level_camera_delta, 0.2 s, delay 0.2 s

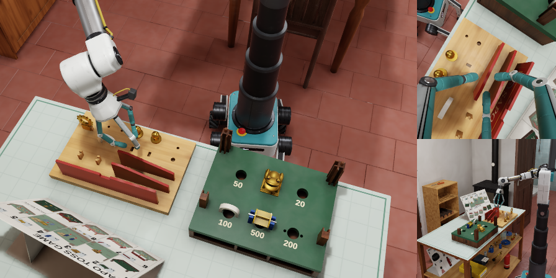R -200 1070 649, 31 95 -9, -30 1 -95, 34, tips 0 -24 199, 20 11 200, -20 11 199. Base. Camera 1241, 2 85 53, 100 -2 0

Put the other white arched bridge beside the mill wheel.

R406528562495501487501t500500500i500500500m501500500 B500500500
